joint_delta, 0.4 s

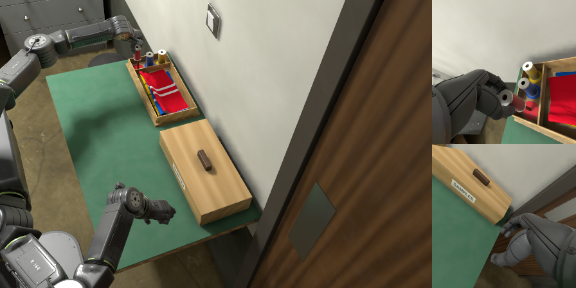R joints 131 71 -125 132 -112 66 -115, 457 -254 153, 0 0 -100, 100 0 0, 45, tips 13 11 104, 20 68 105, 5 68 106, -8 34 55, -18 33 50. L joints 86 55 -80 54 54 -67 50, 646 546 119, 3 4 -100, -69 -72 -5, 24, tips 13 -18 104, 21 -56 105, 5 -54 105, -8 -35 48, -18 -34 44. Torso joints 623. Base. Camera 231 -863 1335, 33 53 -78, 91 -40 11

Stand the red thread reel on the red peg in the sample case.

R500500500500500500500501t500499500m500500500r500500500l500500499 L494498504493509507498485t502482495i498510497m500509496r500500500l500500500 B500500500
